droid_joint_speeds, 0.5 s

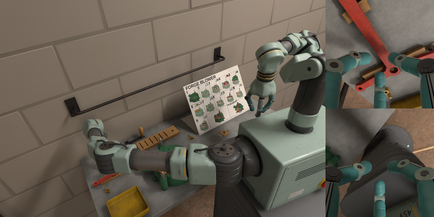R joints 112 24 -70 135 -95 117 55, 264 -80 320, 0 0 -100, -93 -37 0, 29, tips 0 -23 146, 20 11 146, -20 11 146. L joints 82 63 -97 57 -115 96 -114, 481 589 47, -7 -1 -100, 20 -98 -1, 31, tips 0 24 147, 20 -12 146, -20 -12 147. Torso joints 273. Base. Camera -287 462 876, 78 -20 -59, -31 -94 -10

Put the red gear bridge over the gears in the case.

[0.00, 0.00, 0.00, 0.00, 0.00, 0.00, 0.00, 0.80, 0.000, 0.000, 0.000, 0.000, 0.000, 0.000, 0.000, 0.000, 0.000, -0.11, -0.04, 0.03, -0.07, 0.05, -0.11, 0.02, 0.68, 0.000, 0.008, 0.000, 0.008, -0.004, 0.000, -0.008, -0.004, 0.000, 0.000, 0.000, 0.000, 0.000]
